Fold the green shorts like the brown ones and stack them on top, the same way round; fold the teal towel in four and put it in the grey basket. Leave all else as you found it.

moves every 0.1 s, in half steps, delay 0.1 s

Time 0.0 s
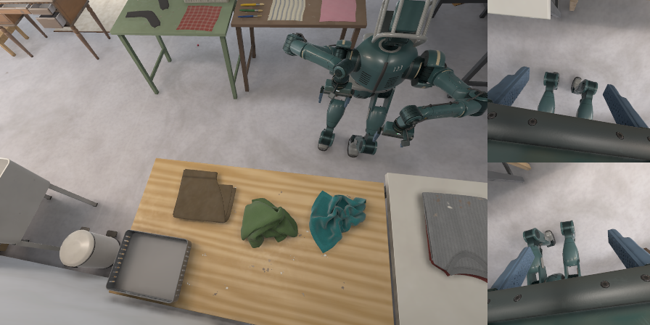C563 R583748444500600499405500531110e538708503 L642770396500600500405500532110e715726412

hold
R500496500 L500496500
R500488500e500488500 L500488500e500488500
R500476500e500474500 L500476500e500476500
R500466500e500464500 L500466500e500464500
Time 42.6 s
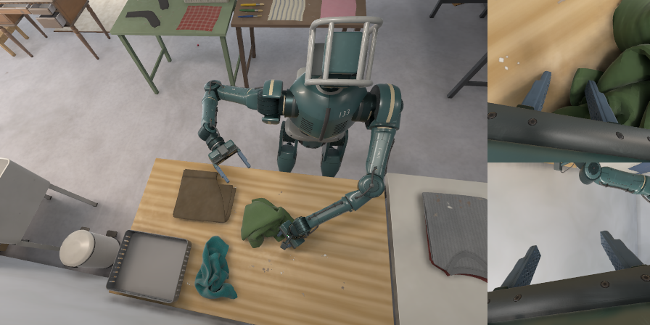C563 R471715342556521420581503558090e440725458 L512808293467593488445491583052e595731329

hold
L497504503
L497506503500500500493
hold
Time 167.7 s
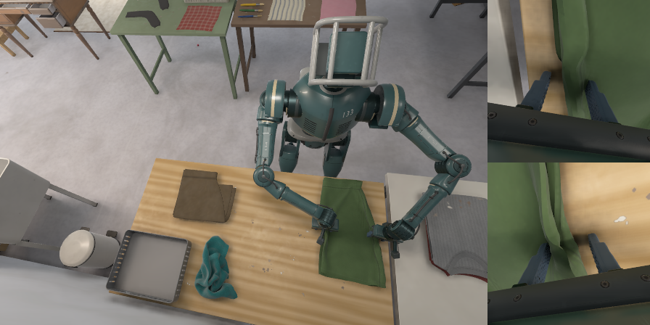C563 R562807304511599498402511517056e495736347 L617807294490599504405490531053e671728345

R500508500 L500510500
L500512500
L500510500
L500508500
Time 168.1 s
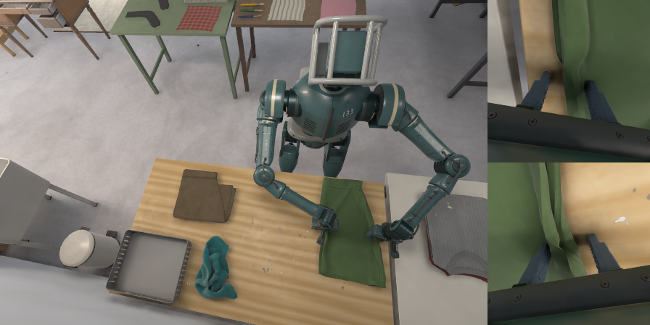C563 R562807304510599498402511517056e496736347 L617808294491600503405490531052e671729345

hold
L500506500
R500506500
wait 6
R500508500501500499493 L500506500501500501494
hold
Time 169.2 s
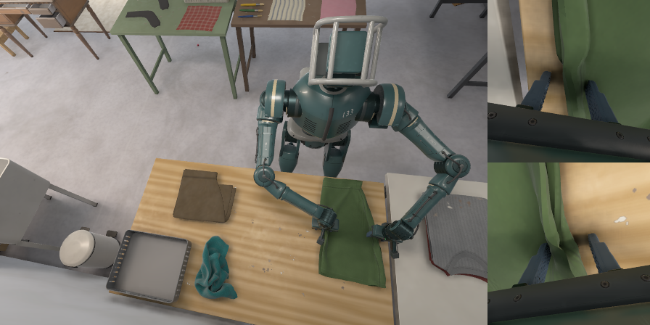C563 R562807304510599498402511517056e496736347 L618808294491600503405490530052e671729345

R503506500
hold
R503506500500500500493 L496508501501500501493
hold
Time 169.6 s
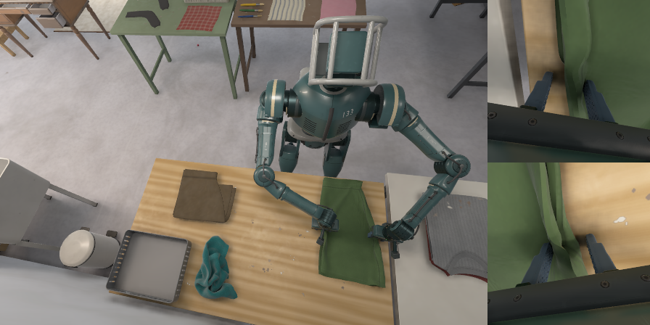C563 R562807304511599498402511517046e496736347 L618808294491600503405490530043e671729345

R497506500500500500500 L496506501
hold
R496506501500500500492 L496506501501502501493
hold
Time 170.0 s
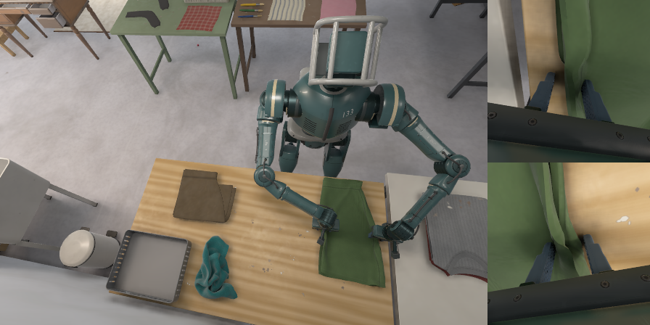C563 R563807304511599498402511517043e496736347 L618808294491600503405490530041e671729345

hold
R494508500
R494508500501500501492 L500506500500500500492
hold
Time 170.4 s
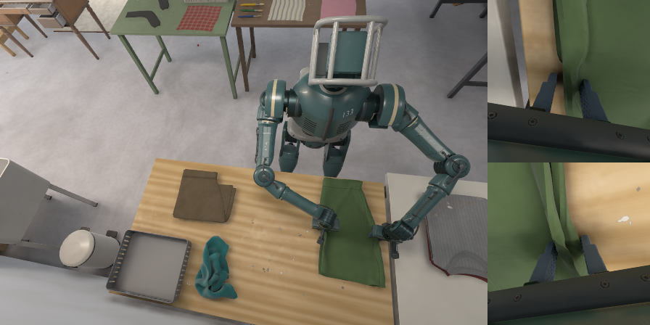C563 R563807304512599497402512517032e496736347 L617808294490599503405490530030e671729345

hold
R496508501
R496508501501500504492 L506506500500500500493
L506508500
hold
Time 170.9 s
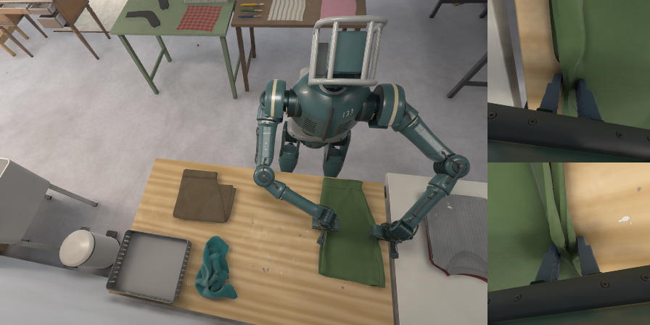C563 R563807304512599497402512517022e496736347 L616808294489599503406489531021e671729345

hold
R492510500501500501492 L510508498500500497493
hold
R487510502 L513508498500498494500
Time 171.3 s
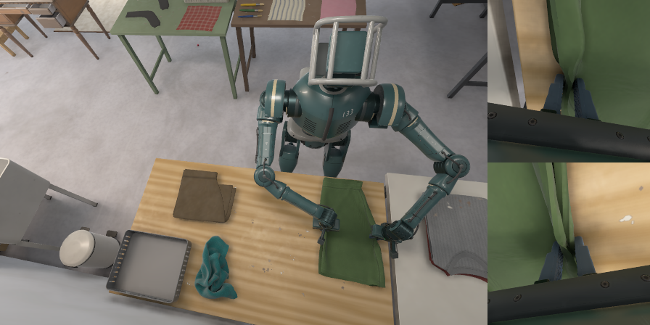C563 R564807304513599497402513517016e496736347 L616808294488599503406487531015e671729345

hold
R487510502501500507492 L513508498500500494493
hold
L517510497
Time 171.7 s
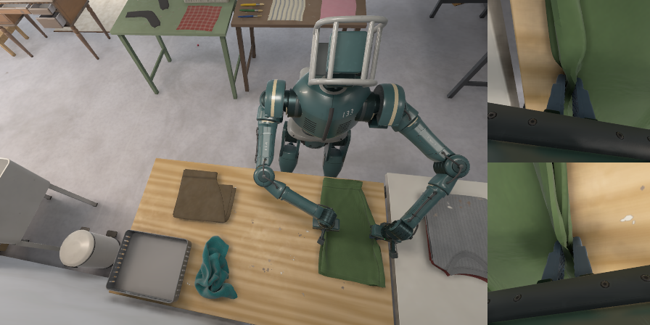C563 R564807304513599497402513517011e496736347 L615808295488599504406488531010e670729345

R487510502501500504500
R487510502501500504494 L517508497500498494495
L517508497500498494495
hold
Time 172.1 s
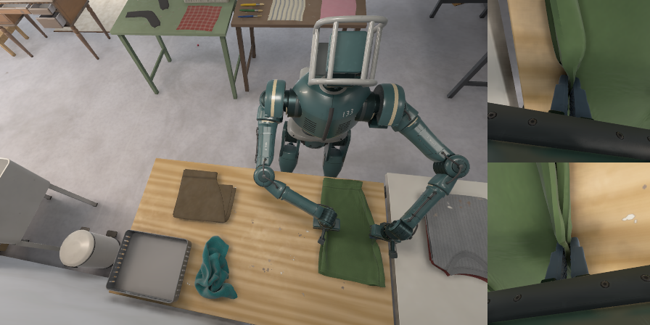C563 R564807304514599497402514517007e496736347 L615808295488599504406487531005e670729345

L520510497500498494500
hold
L520510497500498494490
hold
L520510497
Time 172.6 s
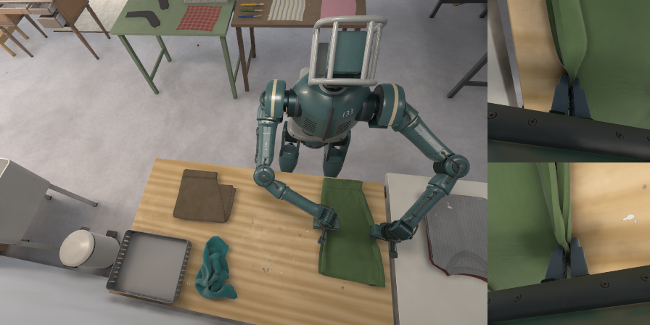C563 R564807304514599497402514517007e496736347 L615808295487599504406487531004e670729345

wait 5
R489508500 L514506497
R494506500 L508502497
R499500499 L504498499
R501494499 L500492500
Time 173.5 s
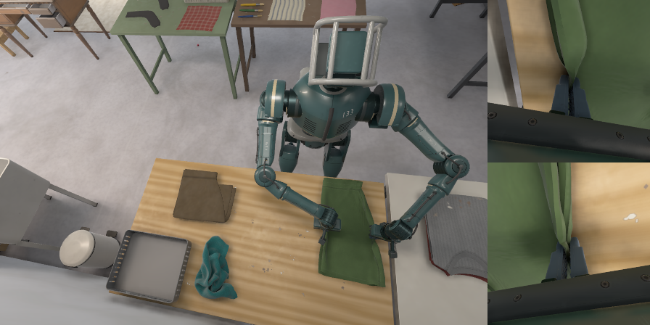C563 R565806304513599497402513517006e497736347 L615808295488599504406488531004e670729345

R499482499 L500480500
R497470500501500504490 L501468499
R497464500 L504462499
R496464499 L504462499
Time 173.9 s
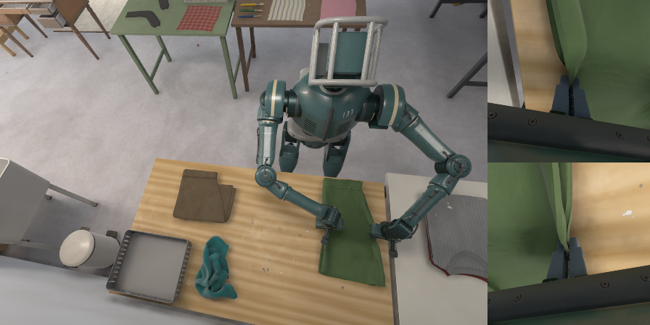C563 R566801304511599498402511517004e497734346 L614803295490599504405489531004e671728344

R496464499 L503464500
R494464500 L504462499
R494462500 L504462499
R496464499 L504464499
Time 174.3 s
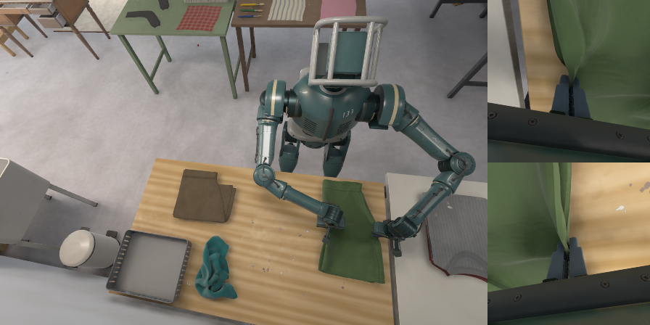C563 R565793304511599498402511517004e496730345 L614795295490599504405489531004e672725345

R497478500 L504476499
hold
hold
hold
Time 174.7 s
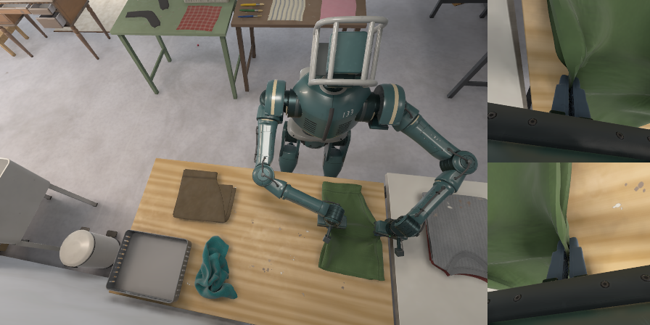C563 R566790304511599498402511517004e495728344 L614791295489599504405489531004e673723345

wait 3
R496490499499500499500 L504488499
R496478499497498497500 L504476499499498501500
R497464500496498499500 L503462500497498506500
R497454500494498497500 L503452500497498506500
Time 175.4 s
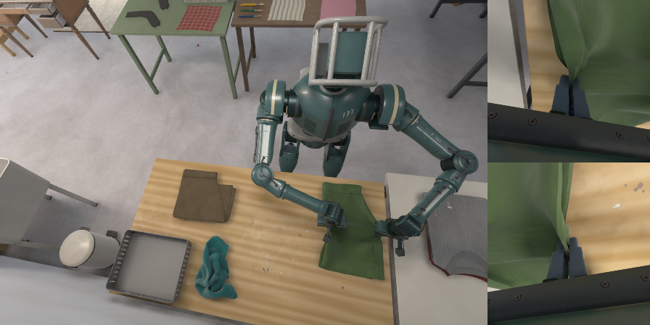C563 R565787304513599497402513516004e494727344 L614789295489599503405488530004e674722345

R497446500494496494500 L503442500496496507500
R497442500494496494500 L503436500497496509500
R497438500494496494500 L504434501497498509500
R499438501494496494500 L503434503497498509500
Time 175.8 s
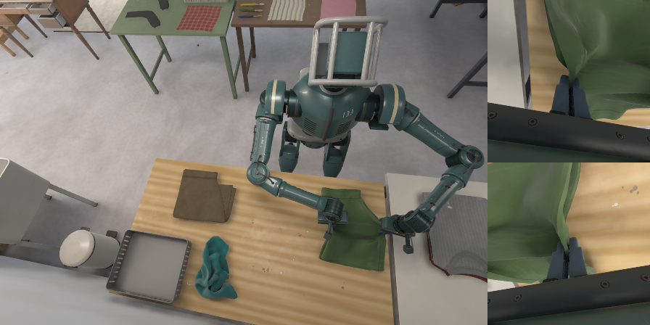C563 R566776304517598493402517514004e490722344 L614777295483598501406483528004e677719348

R499436501494496494500 L503434503497496509500e517474514
R497436500494496494500 L501432504497496509500e514470511
R497436503497498494500 L501432504497498506500e510480510
R497438503 L501434504e504484504
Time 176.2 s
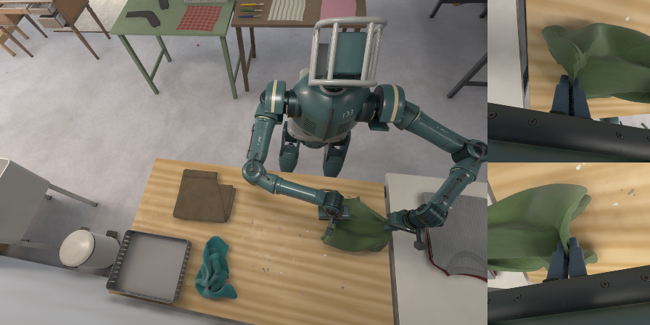C563 R566763304522597489403523510004e486717344 L614763296476597499406477527004e680714350

R496438504e499474499 L500436506e503478497
R496440507 L499436507e499480496
R493436510 L497434509
R492436511 L496434513
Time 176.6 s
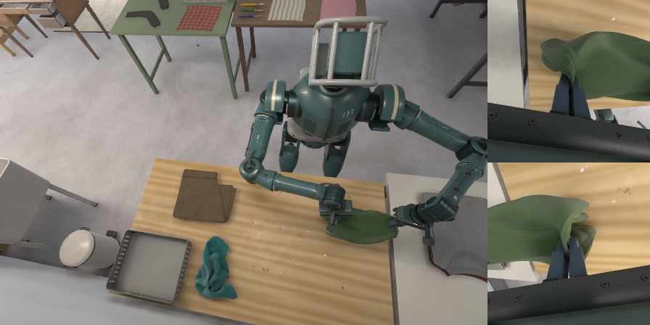C563 R565749305523597489403524510004e485710343 L614749297475597498407477527004e680710350

R490440516 L493438516
R486444520 L487442519
R475452526 L478450526
R464458532 L468456530
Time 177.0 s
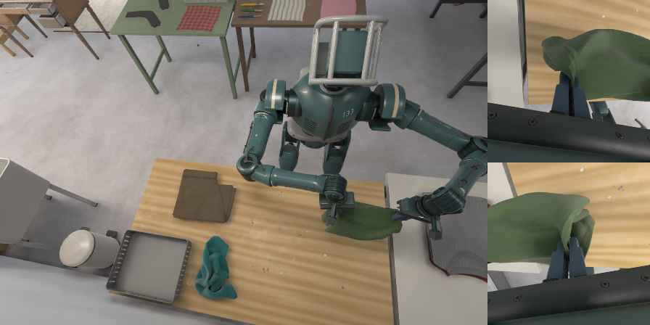C563 R563736309523597489403524510004e484703344 L612736300475597498407477527004e679706349

R457468536 L459464536
R455474537 L457470536
R454478536 L457476536
R454480536 L455480537e484482485
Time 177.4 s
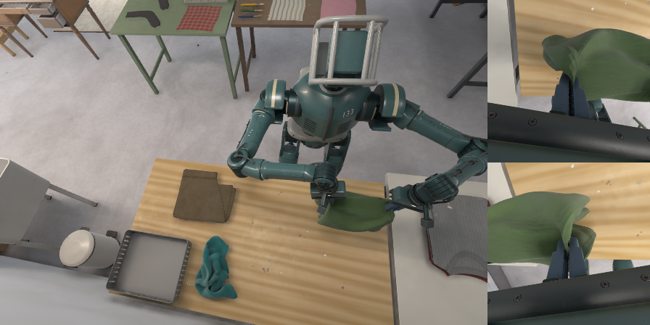C563 R555728316523597489403524510004e475701347 L603729308475597498407477527004e676704346

R451486539 L454484539
R450490540 L452486540
R451492542 L452490540
R451494542 L454492542
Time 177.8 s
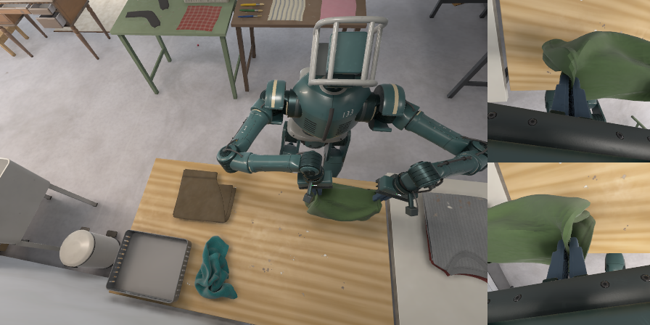C563 R544725324523597488403524509004e465701353 L593725316475597498407477527004e672701341

R451496542 L454494542
R451496542 L454496542
R455498537 L457496539
R461498534 L462496533
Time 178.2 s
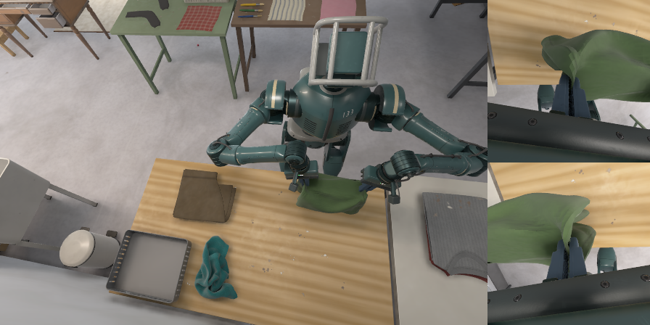C563 R534724334523597488403524510004e455701360 L583724325475597498407476527004e666699336

R471498527 L472498526
R479500519 L482500519
R489500509 L490500510
hold
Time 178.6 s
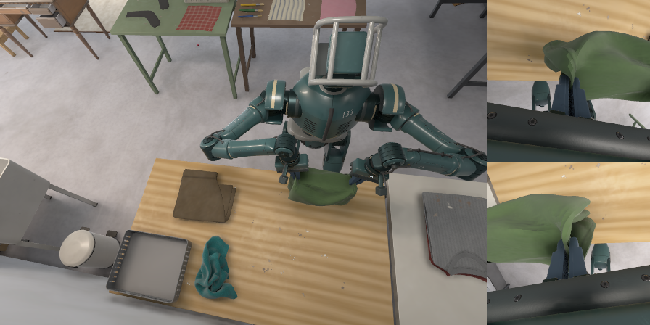C563 R527724340523597488403524509004e449702366 L576724331475597498407476527004e660697333

hold
hold
R500500500
hold
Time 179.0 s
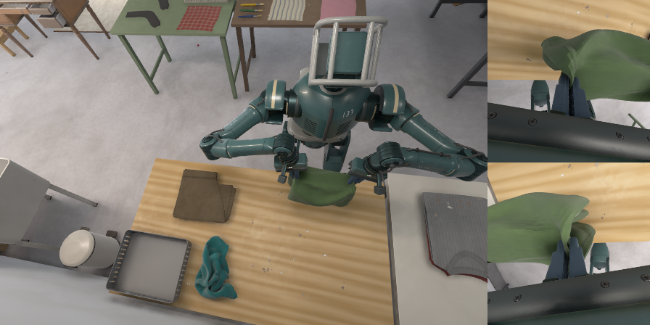C563 R527724340523597489403524509004e448702367 L575724332475597498407476527004e660697333

hold
hold
hold
hold
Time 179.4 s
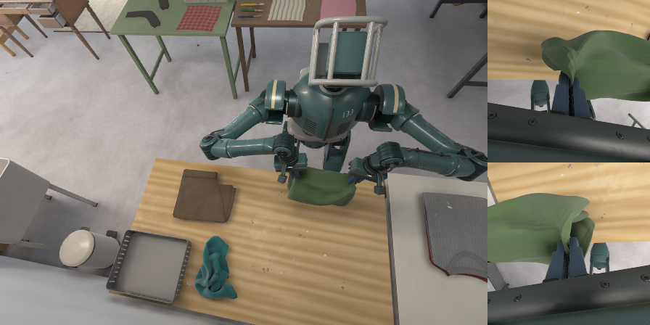C563 R526724340523597489403524509004e448702367 L575724332475597498407476527004e660697333

hold
hold
hold
hold
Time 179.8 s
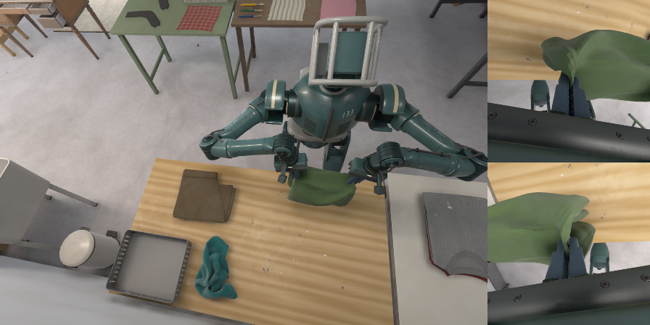C563 R526724340523597489403524509004e448702367 L575724332475597498407476527004e660697333

hold
hold
hold
hold
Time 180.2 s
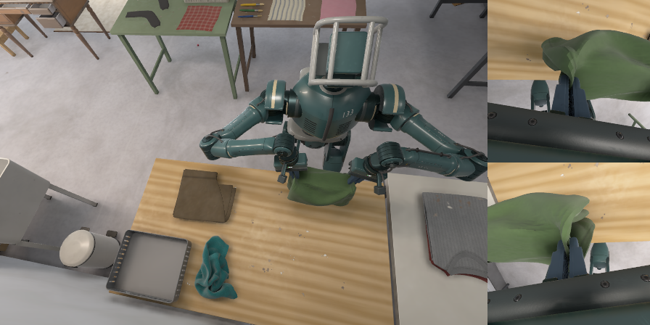C563 R526724340523597489403524509004e448702367 L575724332475597498407476527004e660697333

hold
hold
hold
hold
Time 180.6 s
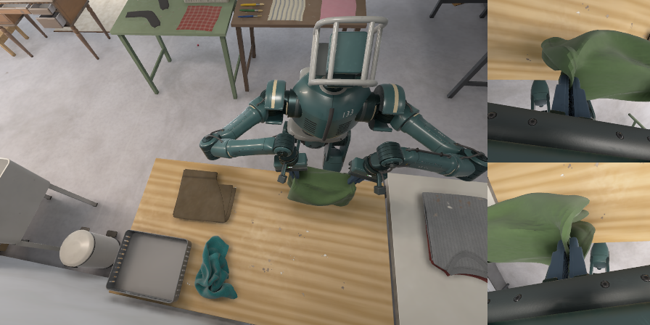C563 R526724340523597489403524509004e448702367 L575724332475597498407476527004e660697333

hold
hold
hold
hold
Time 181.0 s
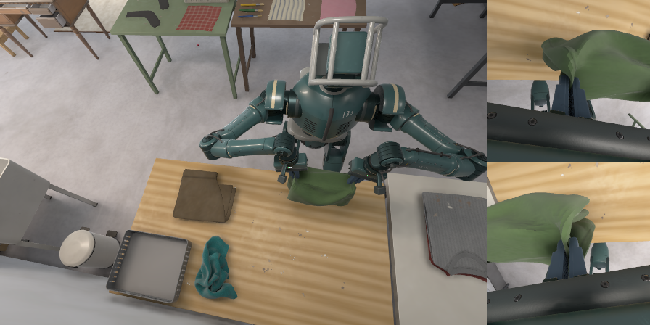C563 R526724340523597489403524509004e448702367 L575724332475597498407476527004e660697333

hold
hold
hold
hold
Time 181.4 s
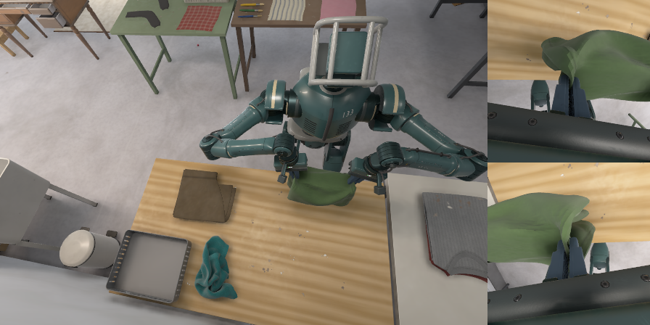C563 R526724340523597489403524509004e448702367 L575724332475597498407476527004e660697333

hold
hold
hold
hold
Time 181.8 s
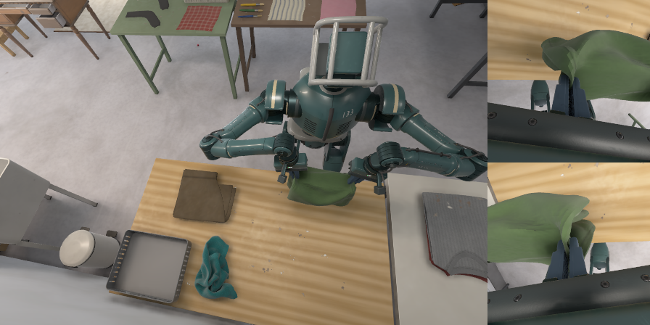C563 R526724340523597489403524509004e448702367 L575724332475597498407476527004e660697333

hold
hold
B500499500
B500497500
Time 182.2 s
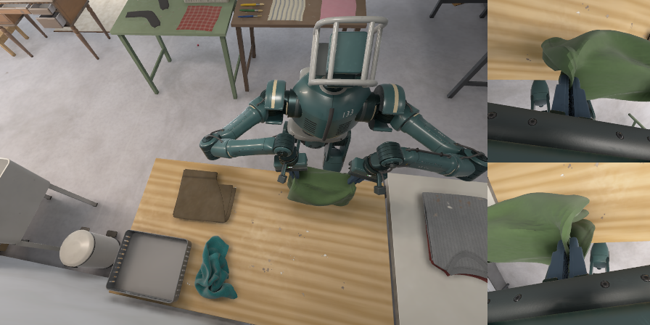C563 R526724340523597489403524509004e448702367 L575724332475597498407476527004e660697333

B500494500
B500491500
B500489500
B500487500
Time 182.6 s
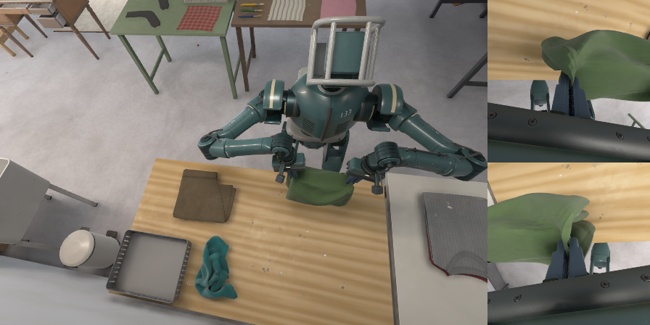C563 R525724340523597489403524509004e446702367 L574724332475597498407476527004e657697333

B500485500
B500483500
B500481500
B500479500
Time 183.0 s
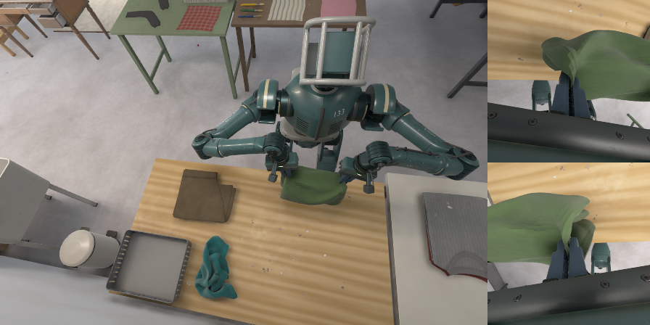C563 R518724342523597489403524509004e440702368 L567724333475597498407476527004e651697334

B500477500
B500474500
B500472500
B500471500
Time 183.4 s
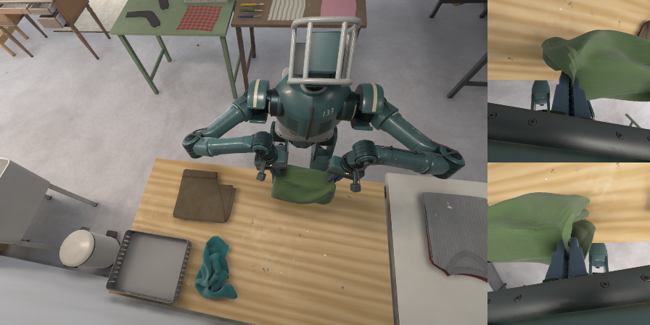C563 R508724343523597489403524509004e429702370 L557724335475597498407476527004e641697336

B500470500
B500468501
B500467501
B500466500
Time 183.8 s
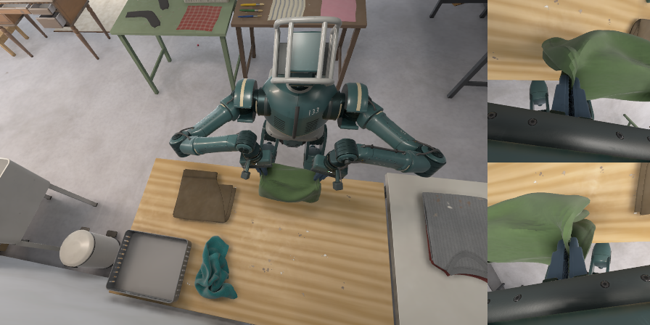C563 R494724345523597489403524509004e416702372 L543724337475597498407476527004e628697338

B500464500
B501463500
B501462500
B500462500
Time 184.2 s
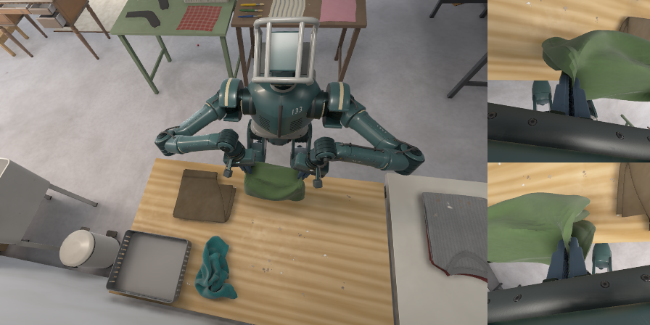C563 R479724348523597489403524509004e401702375 L528724340475597498407476527004e612697341

B500462500
B500461500
B500460500
L501498499 B500460500
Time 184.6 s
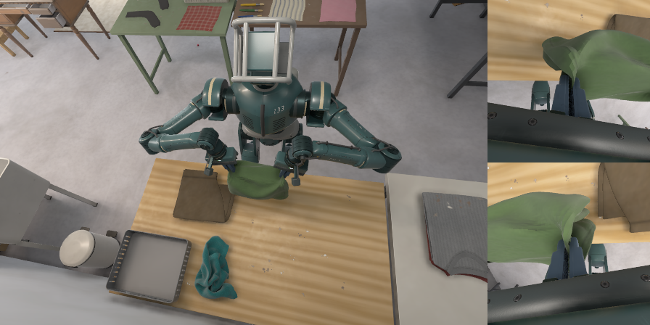C563 R462724351523597489403524509004e384702377 L511724342475597498407476527004e595697343

B500461500
B500461501
B500461501
B500462500
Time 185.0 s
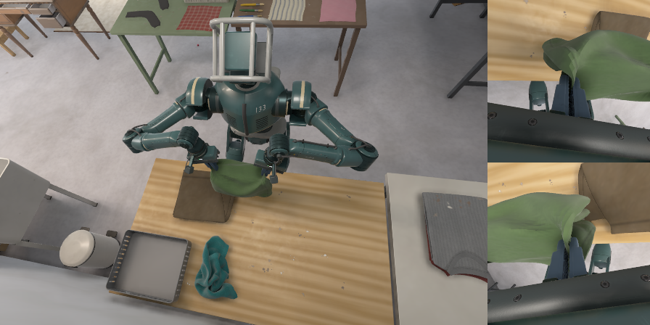C563 R445724353523597489403524509004e366702380 L493724345475597498407476527004e578697346

B500463500
B500463500
B500463500
B500464500
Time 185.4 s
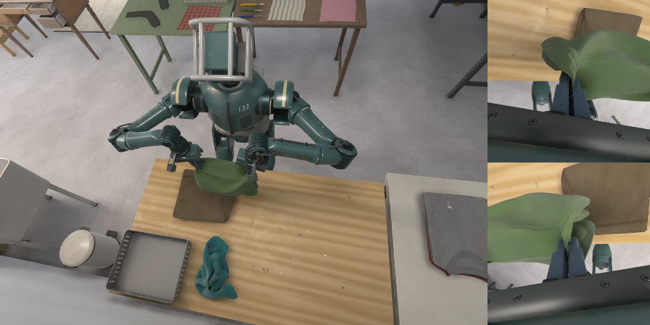C563 R430724356523597489403524509004e350702383 L479724347475597498407476527004e561697349

B500466500
B500468500
B500469500
B500470500
